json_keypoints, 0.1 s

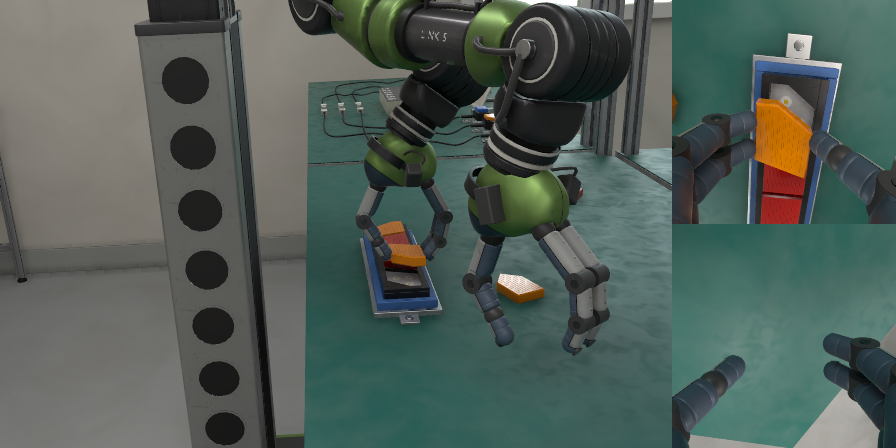R 239 -556 115, 14 -30 -95, 64 -70 31, 58, tips 0 -38 145, 12 37 147, -12 37 147. L 162 -239 73, 4 -4 -100, -100 0 -4, 37, tips 0 27 145, 12 -28 146, -12 -28 146. Base. Camera 56 -1111 420, 2 94 -34, 100 -3 -5
{"right": {"points": [222.6, -520.5, 228.1, 214.0, -528.6, 102.5, 263.7, -583.5, 126.9], "thumb": [0.0, -38.0, 145.3], "index": [11.5, 36.9, 146.5], "middle": [-11.5, 37.3, 146.9]}, "left": {"points": [157.0, -233.8, 192.3, 133.5, -239.0, 71.2, 190.9, -238.9, 73.8], "thumb": [0.0, 27.0, 145.3], "index": [11.5, -27.6, 146.5], "middle": [-11.5, -27.5, 146.4]}, "base": [0.0, 0.0, 0.000]}

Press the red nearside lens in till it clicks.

{"right": {"points": [169.5, -571.1, 233.3, 155.6, -581.8, 108.2, 200.1, -641.8, 133.2], "thumb": [0.0, -37.7, 145.3], "index": [11.5, 37.4, 147.0], "middle": [-11.5, 37.4, 146.9]}, "left": {"points": [154.7, -249.0, 186.3, 137.3, -249.4, 65.7, 180.0, -249.3, 67.1], "thumb": [0.0, 18.3, 143.4], "index": [11.5, -20.0, 144.7], "middle": [-11.5, -20.0, 144.6]}, "base": [0.0, 0.1, 0.000]}
